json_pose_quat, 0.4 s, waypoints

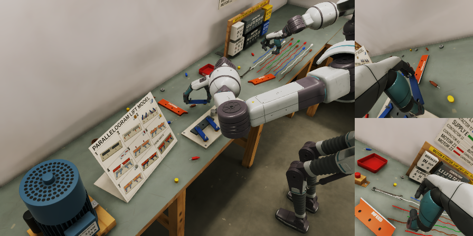R 581 -331 154, 0 1 -100, 98 -22 0, 22, tips 24 29 133, 25 88 136, 9 54 93. L 691 311 96, 2 2 -100, -75 -66 -3, 99, tips 21 0 153, 33 -120 154, 9 -120 154. Base. Camera -4 1363 1085, 47 -58 -67, -78 -63 0
{"right": {"position": [0.581, -0.331, 0.154], "rotation": [0.003, -0.782, -0.624, -0.005], "gripper": 0.022, "thumb": [0.024, 0.029, 0.133], "index": [0.025, 0.088, 0.136], "middle": [0.009, 0.054, 0.093]}, "left": {"position": [0.691, 0.311, 0.096], "rotation": [0.012, -0.911, 0.413, -0.003], "gripper": 0.099, "thumb": [0.021, 0.000, 0.153], "index": [0.033, -0.120, 0.154], "middle": [0.009, -0.120, 0.154]}, "base": [0.000, 0.000, 0.000]}

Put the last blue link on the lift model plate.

{"right": {"rotation": [0.002, -0.782, -0.624, -0.004], "index": [0.024, 0.088, 0.135], "middle": [0.009, 0.054, 0.092]}, "left": {"position": [0.563, 0.222, 0.089], "rotation": [0.008, -0.842, 0.539, 0.003], "gripper": 0.084, "thumb": [0.021, -0.015, 0.154], "index": [0.033, -0.113, 0.156], "middle": [0.009, -0.113, 0.154]}}
